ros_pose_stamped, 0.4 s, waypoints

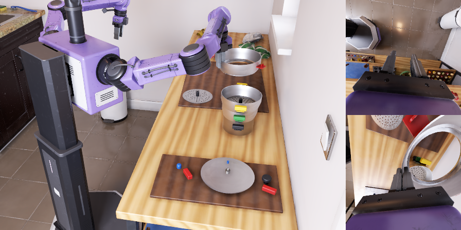R 521 -366 272, 9 -5 -99, 89 -45 10, 7. L 521 360 233, -8 16 -98, 87 50 1, 40. Base. Camera -645 -1198 871, 62 59 -52, 69 -72 0
right_pose: {position: {x: 0.5214, y: -0.3656, z: 0.2717}, orientation: {x: 0.852, y: 0.522, z: 0.026, w: 0.043}}
right_gripper: {position: 0.0065}
left_pose: {position: {x: 0.5211, y: 0.3604, z: 0.2326}, orientation: {x: -0.499, y: -0.862, z: -0.047, w: 0.075}}
left_gripper: {position: 0.0403}
base: {forward: 0.0000, left: 0.0000, turn_left: 0.000}

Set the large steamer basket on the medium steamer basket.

right_pose: {position: {x: 0.5223, y: -0.3632, z: 0.2735}, orientation: {x: 0.851, y: 0.522, z: 0.028, w: 0.049}}
right_gripper: {position: 0.0003}
left_pose: {position: {x: 0.5196, y: 0.3623, z: 0.2326}, orientation: {x: -0.499, y: -0.862, z: -0.046, w: 0.074}}
base: {forward: -0.0001, left: 0.0000, turn_left: -0.050}
